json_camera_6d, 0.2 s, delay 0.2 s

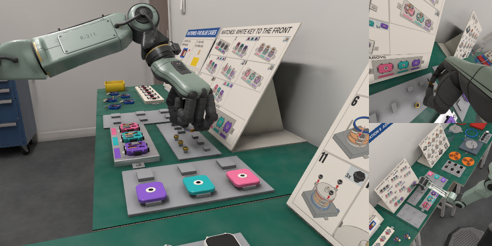R 14 17 678, 0 96 29, 77 19 -61, 8, tips 22 37 129, 24 73 131, 8 53 76, -13 51 68. Camera 1050, -3 -96 -28
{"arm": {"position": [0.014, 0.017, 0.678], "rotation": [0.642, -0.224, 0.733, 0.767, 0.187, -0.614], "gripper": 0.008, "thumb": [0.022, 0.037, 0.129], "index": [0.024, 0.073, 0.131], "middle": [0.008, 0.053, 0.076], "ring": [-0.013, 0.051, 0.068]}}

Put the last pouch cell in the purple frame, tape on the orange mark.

{"arm": {"position": [-0.010, 0.015, 0.667], "rotation": [0.229, -0.315, 0.921, 0.973, 0.039, -0.229], "gripper": 0.000, "thumb": [0.023, 0.044, 0.126], "index": [0.025, 0.067, 0.128], "middle": [0.008, 0.054, 0.075], "ring": [-0.013, 0.052, 0.067]}}
